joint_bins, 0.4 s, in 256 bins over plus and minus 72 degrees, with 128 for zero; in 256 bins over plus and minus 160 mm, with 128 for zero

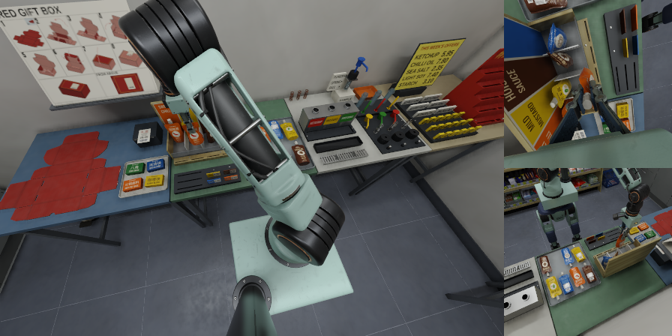R joints -40 45 -18 80 14 58 -72, 547 275 210, 1 -1 -100, -100 -2 -1, 11. Torso joints 438. Base. Camera -15 122 757, 49 -10 -87, -20 -98 0

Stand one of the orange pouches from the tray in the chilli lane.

127 151 131 83 127 149 141 18 128 128 128 128
